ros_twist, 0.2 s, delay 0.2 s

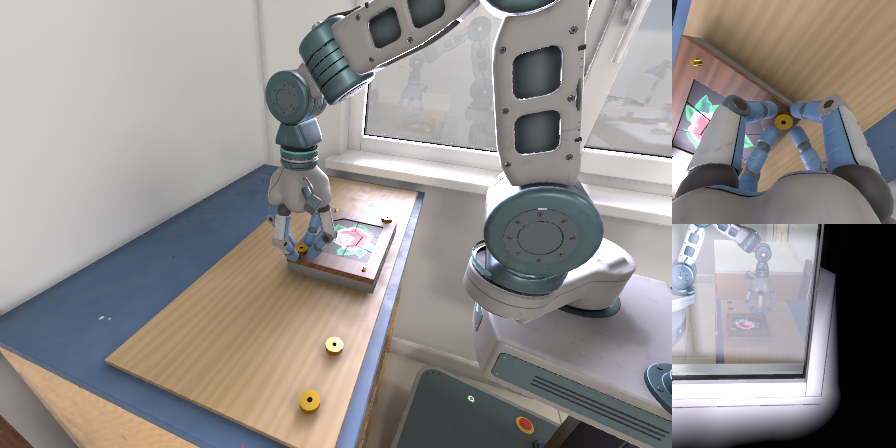R 492 161 64, 0 0 -100, 100 1 0, 32, tips 0 -25 158, 25 0 157, 0 26 157, -25 0 157. Base. Camera 216 545 393, 40 -76 -51, -87 -49 4

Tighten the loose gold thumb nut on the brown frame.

twist: {linear: {x: -0.001, y: -0.001, z: 0.001}, angular: {x: 0.00, y: -0.01, z: 2.17}}
gripper: {position: 0.032}
thumb: {thumb_x: 0.000, thumb_y: 0.000, thumb_z: 0.000}
index: {index_x: 0.000, index_y: 0.000, index_z: 0.000}
middle: {middle_x: 0.000, middle_y: 0.000, middle_z: 0.000}
ring: {ring_x: 0.000, ring_y: 0.000, ring_z: 0.000}
cmd_vel: {linear: {x: 0.000, y: 0.000}, angular: {z: 0.00}}
